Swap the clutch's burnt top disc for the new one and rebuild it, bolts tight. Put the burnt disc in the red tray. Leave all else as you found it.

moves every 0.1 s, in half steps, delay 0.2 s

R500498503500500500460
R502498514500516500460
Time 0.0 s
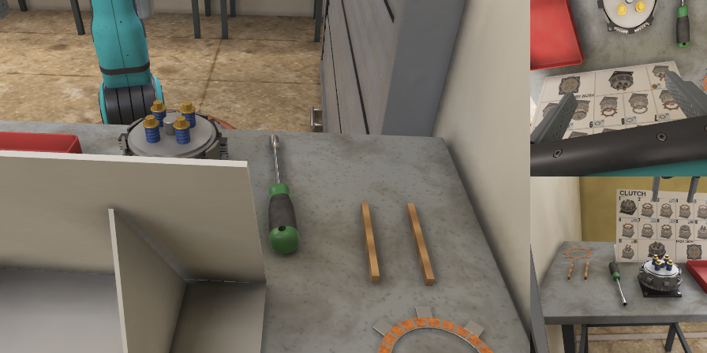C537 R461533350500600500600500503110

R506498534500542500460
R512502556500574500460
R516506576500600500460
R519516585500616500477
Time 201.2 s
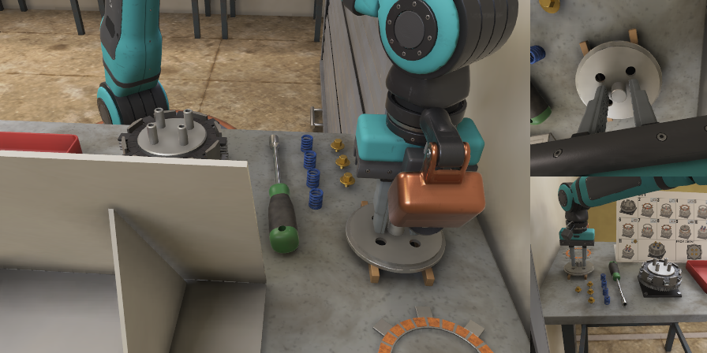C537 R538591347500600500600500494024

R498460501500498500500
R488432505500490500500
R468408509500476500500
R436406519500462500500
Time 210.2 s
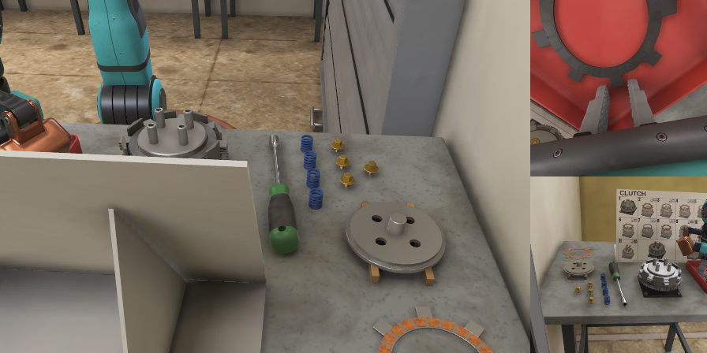C537 R426596361500600500555500583025

R507388499500452500500
R524372494500420500500
R545374487500398500500
R577398478500382500500
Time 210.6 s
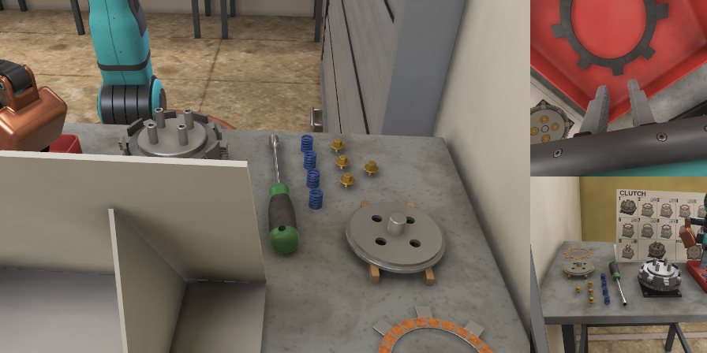C537 R426585361500600500546500589025

R604428470500376500500
R624458463500374500500
R636480461500372500500
R639492461500372500500
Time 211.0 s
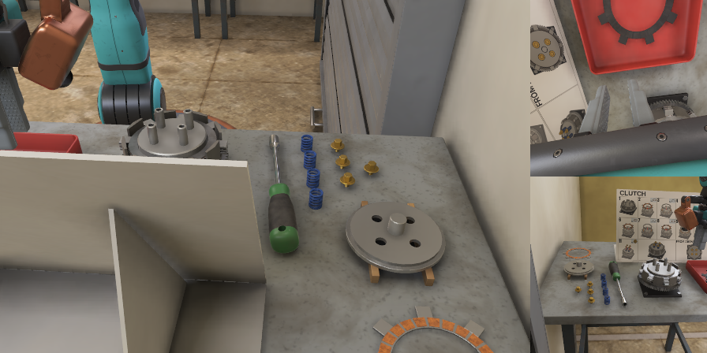C537 R436568358500600500489500599025

R641496461500372500500
R643498460502372499500
R643498460502376499500
R642498458502388499500
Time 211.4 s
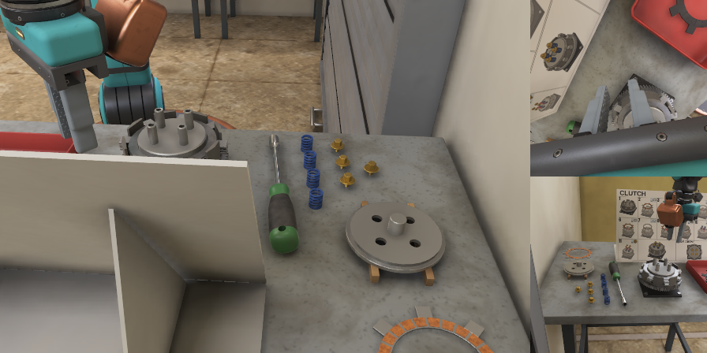C537 R457566351499600500428500569025

R642498458499408498500
R640498459499438498500
R641498461
R640498459
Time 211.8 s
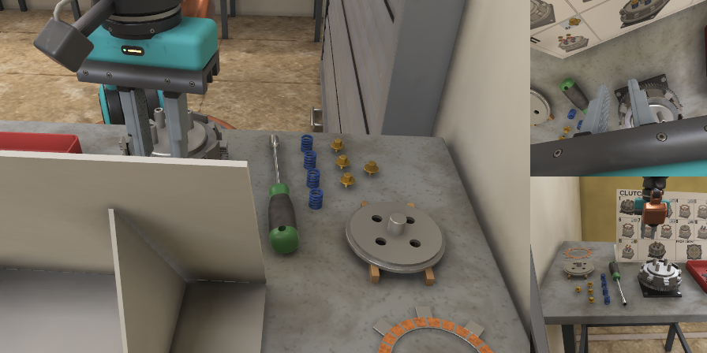C537 R479566344499600500401499514025

R640498459
R640498459
R640498459
R640500459
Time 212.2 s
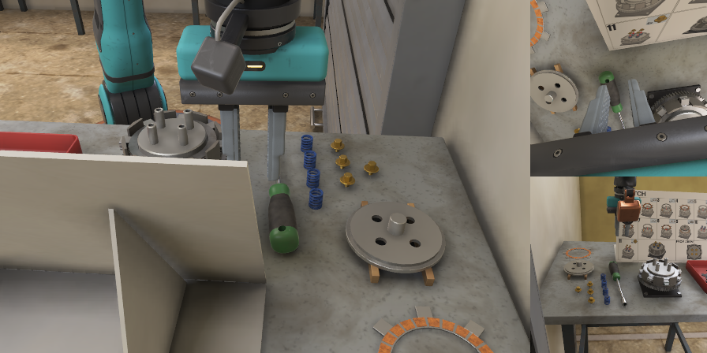C537 R502566338499600500400499499025

R637506459
R627530463
R613558468
R584588477
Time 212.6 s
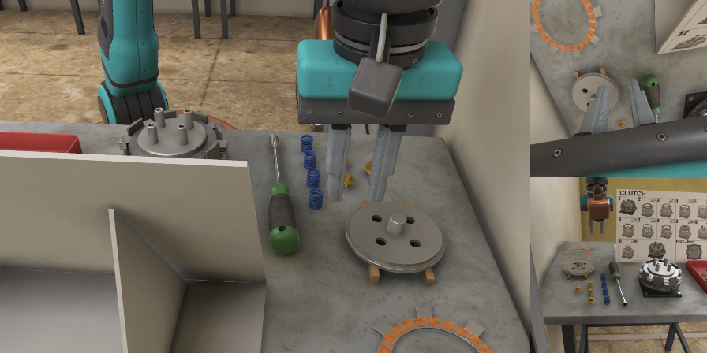C537 R524566331499600500400499499025

R556604485
R529596493
R514576498
R503548500
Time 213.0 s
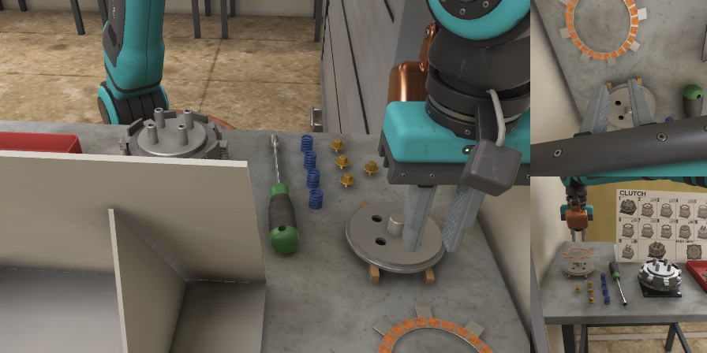C537 R539578326500600500400500499025

hold
hold
hold
hold
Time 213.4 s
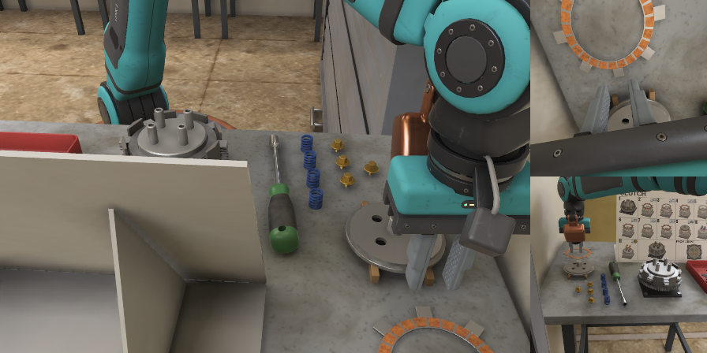C537 R541588326500600500400500499025

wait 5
R497512505500502500500
R495528507
R495542507
R497542505500502500500
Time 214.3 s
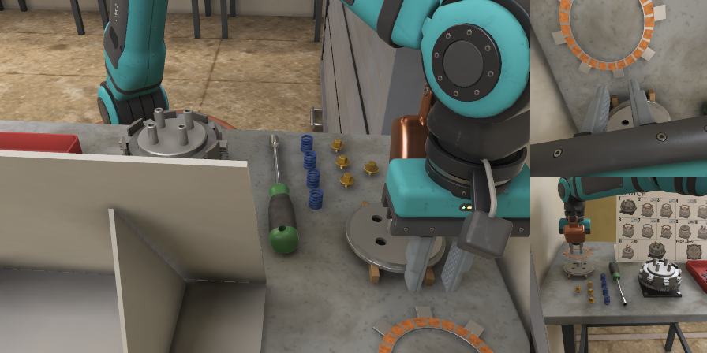C537 R541589326500600500400500500025

R498532504
R498518501
hold
hold
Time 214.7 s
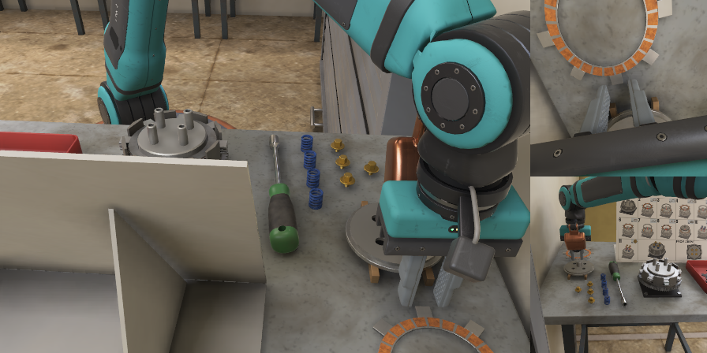C537 R540595326500600500400500501025

hold
R498498501500500500476
hold
hold
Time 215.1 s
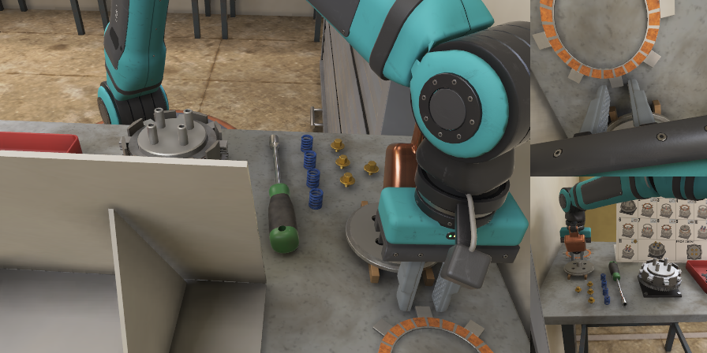C537 R540597326500600500400500501025

hold
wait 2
R498472501
R497444503
R495408507
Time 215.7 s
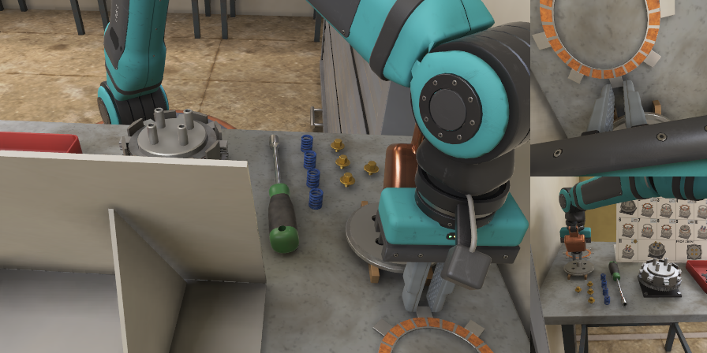C537 R540597326500600500400500501014

R491384511
R479376524500502500500
R464380537
R442406559
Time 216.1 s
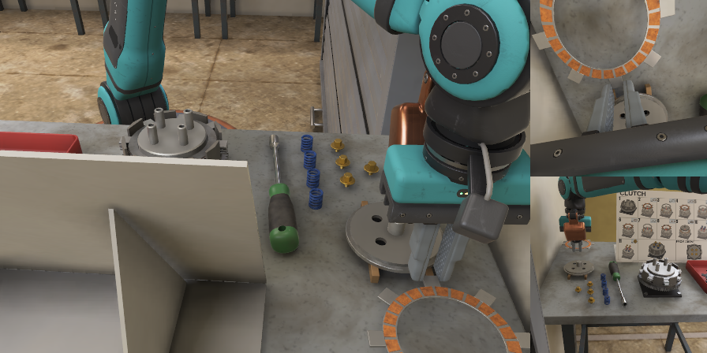C537 R540583327500600500400500501014

R426432576500502500500
R411462589500502500500
R405480594
R402492597500502500500
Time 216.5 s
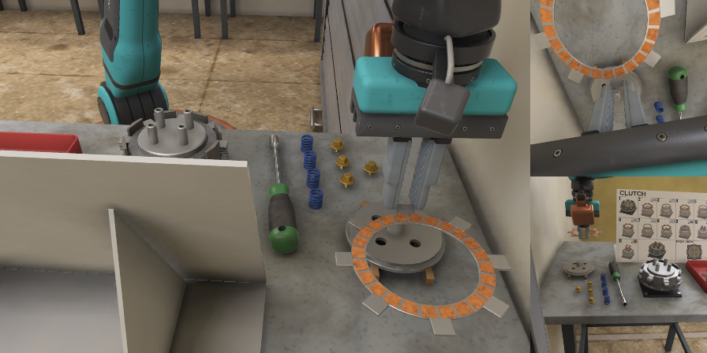C537 R531569336500600500400500502014

R403496599
R401498600500502500500
R401496600
R401496600500502500500
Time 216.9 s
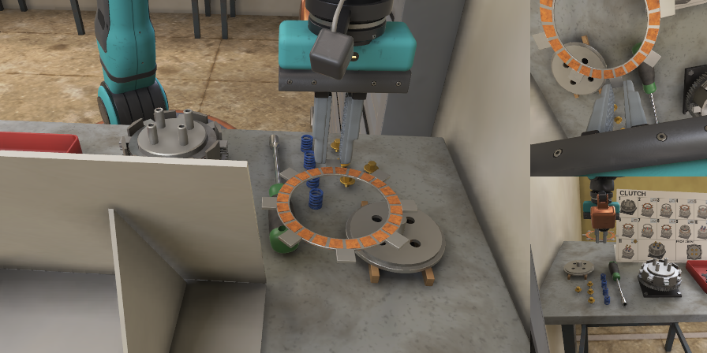C537 R516568351500600500400500503014

R401496600
R401498600501502502500
R401498600501502502500
R403498599
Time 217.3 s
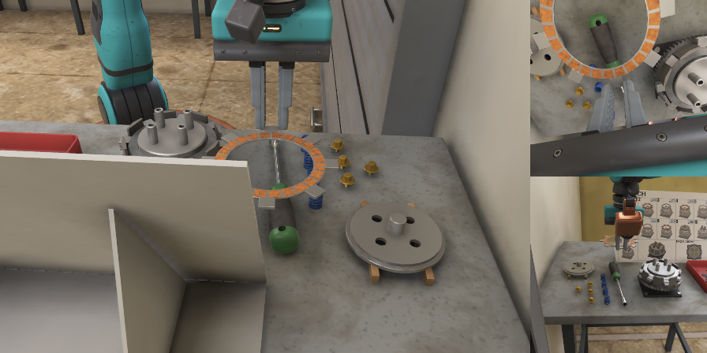C537 R501568366501600499400501504014

R403498599500502500500
R403502599500502500500
R406508596
R423526579501502502500
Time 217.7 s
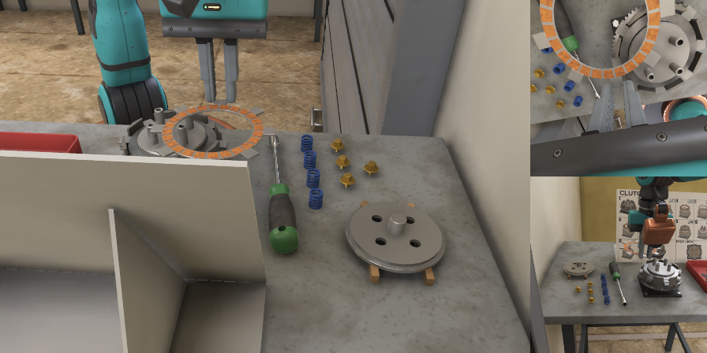C537 R486568382500600500400500505014

R444542557
R468548533
R483544517
R492528507
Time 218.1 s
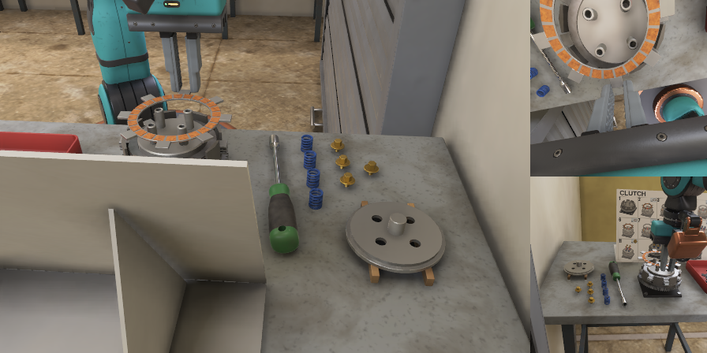C537 R474573393500600500400500506014

hold
hold
hold
hold
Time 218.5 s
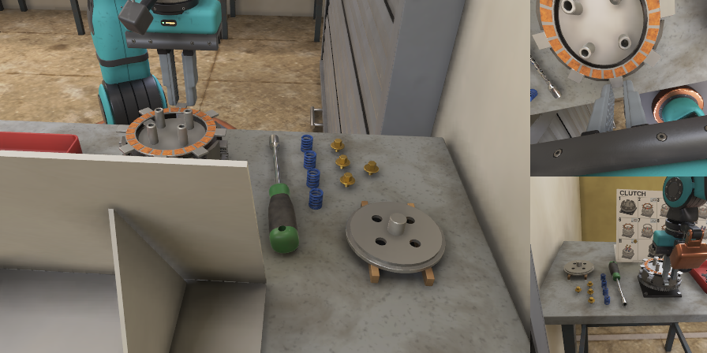C537 R473577395500600500400500506014

hold
R500498503
R500500503
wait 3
R500498500499502498500
R500500500
R500506500
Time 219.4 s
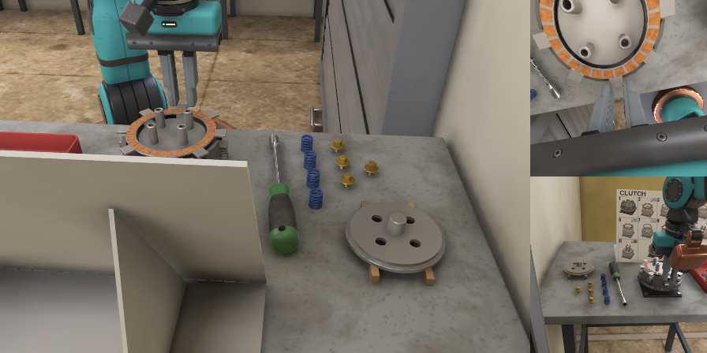C537 R473578395500600500400500506014

R498510501
R500514503
R500514503
hold
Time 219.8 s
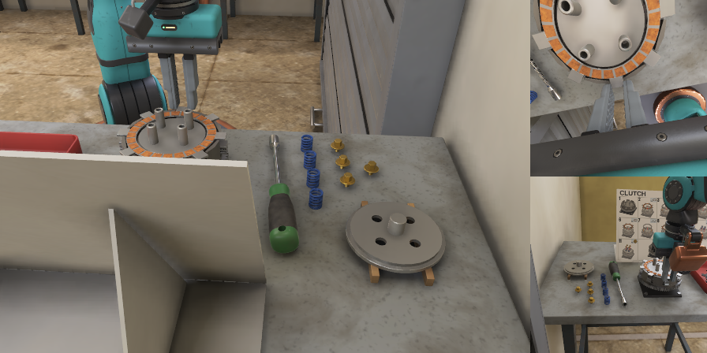C537 R473579394500600500400500507014

hold
hold
R498500501500500500511
hold
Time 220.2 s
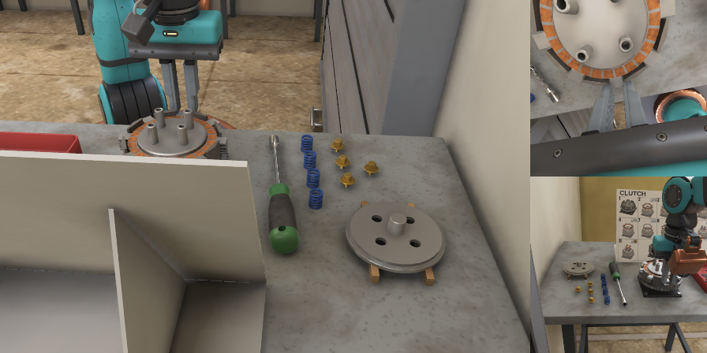C537 R473581395500600500400500507014

hold
hold
R500494503
R501474502
R504450499
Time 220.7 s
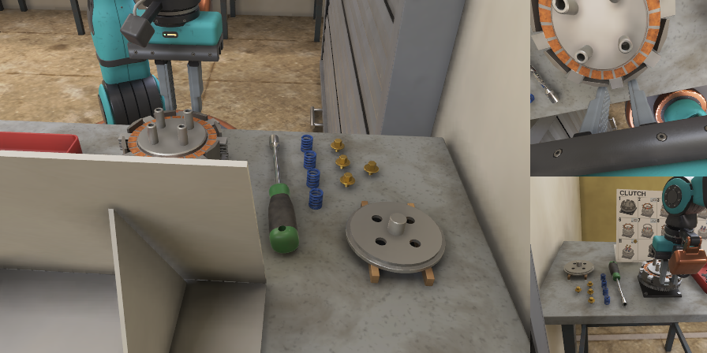C537 R473581395500600500400500507025

R521428484
R545418469
R573434447
R597456431
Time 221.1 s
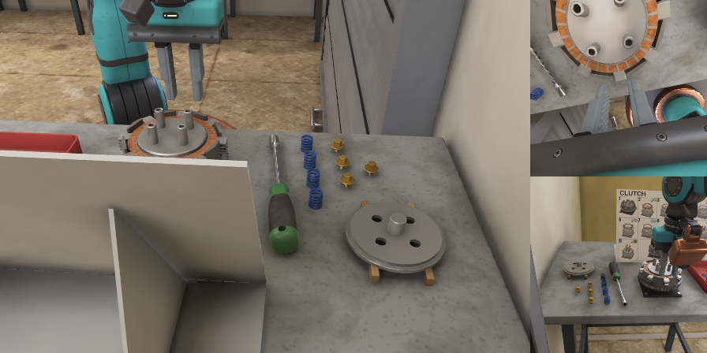C537 R475574393500600500400500507025

R610478422
R616490417
R619494417
R619498417
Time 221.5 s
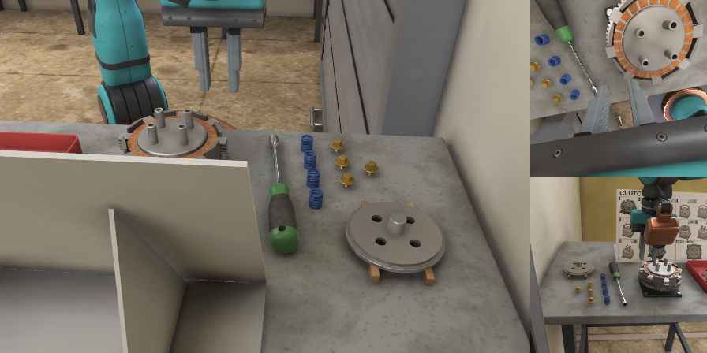C537 R489567383500600500400500507025

R619498417
R616498417
R616498417
R616500417
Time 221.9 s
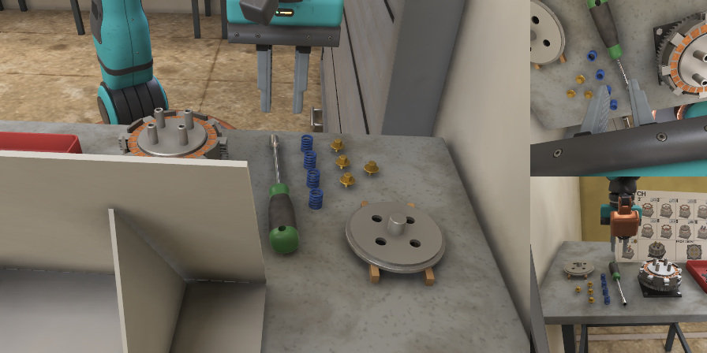C537 R508566369500600500400500507025

R614510418
R609526421
R591554434
R568578451
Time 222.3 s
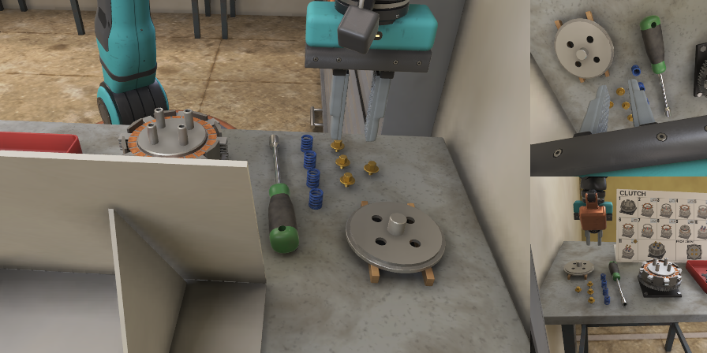C537 R526567356500600500400500507025

R540582473
R518570487
R506544498
hold
